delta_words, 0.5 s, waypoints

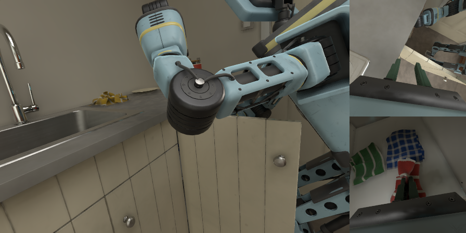R 50 468 1035, -54 73 43, 62 0 78, 7. L 3 45 647, 16 88 44, 94 1 -35, 38. Base. Camera 1064, -3 26 96, 99 12 0

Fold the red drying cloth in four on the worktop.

R right 34 up 27 near 61 tipaway 1 ccw 7 tipleft 1 close 2 L right 0 B500500500
